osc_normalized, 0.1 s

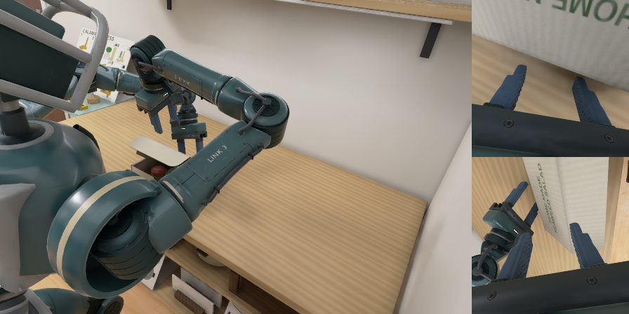R 390 51 229, 33 14 -93, -94 -2 -33, 49. L 510 67 47, -22 -34 -91, -12 94 -33, 60. Base. Camera -145 -535 597, 72 47 -51, 59 -81 8

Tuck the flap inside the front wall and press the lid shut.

[-0.012, 0.004, -0.042, 0.000, 0.000, 0.000, 0.10, -0.007, -0.003, 0.000, 0.000, 0.000, 0.000, -0.09, 0.000, 0.000, 0.000]
